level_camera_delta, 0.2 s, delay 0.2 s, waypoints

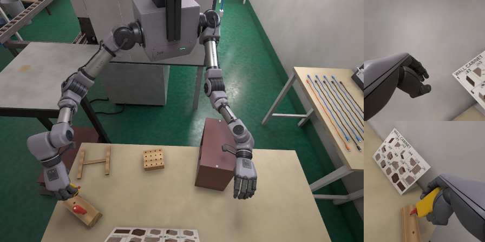R -424 783 248, 5 100 0, 36 -2 -93, 29, tips -11 23 118, 22 61 123, 5 73 125, -14 82 122, -32 66 109. L 236 729 211, -15 67 -72, 14 74 66, 16, tips 15 -31 124, 22 -62 125, 5 -62 125, -12 -63 122, -32 -64 110. Base. Camera 1855, 3 79 61, 100 -3 0

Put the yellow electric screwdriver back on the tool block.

R429535493500513500486t523552477i498476487m500480492r503490499l500500500 L500499500500501500501t500501501i500500501m500500500r500500500l500500500 B500500500
